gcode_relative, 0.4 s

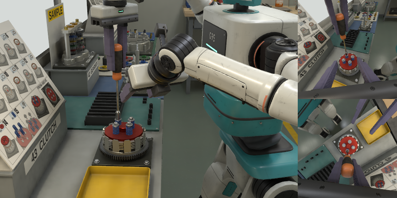R 428 3 269, 1 -1 -100, 81 59 0, 29. L 384 131 224, 22 -77 -60, -96 -28 0, 65. Base. Camera 484 970 549, -14 -92 -37, -99 15 0

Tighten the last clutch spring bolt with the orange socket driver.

T1 G91 G1 X0.8 Y-1.1 Z3.0 A0.2 B0.1 C0.0 S0.0
